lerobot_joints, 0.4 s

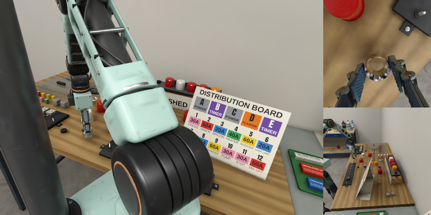R joints -77 48 -7 89 7 44 90, 203 528 55, 0 0 -100, -39 -92 0, 46. Torso joints 435. Base. Camera -123 -110 558, 69 53 -49, 64 -76 8
{"j1.pos": -76.5, "j2.pos": 48.2, "j3.pos": -6.8, "j4.pos": 88.7, "j5.pos": 7.3, "j6.pos": 43.7, "j7.pos": 89.6, "grip.pos": 33, "t1.pos": 435.3, "forward.pos": 0.0, "left.pos": 0.0, "turn_left.pos": 0.0}

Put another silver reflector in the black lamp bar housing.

{"j1.pos": -70.8, "j2.pos": 38.4, "j3.pos": -6.9, "j4.pos": 103.9, "j5.pos": 6.8, "j6.pos": 38.5, "j7.pos": 82.9, "grip.pos": 29, "t1.pos": 435.3, "forward.pos": 0.0, "left.pos": 0.0, "turn_left.pos": 0.0}
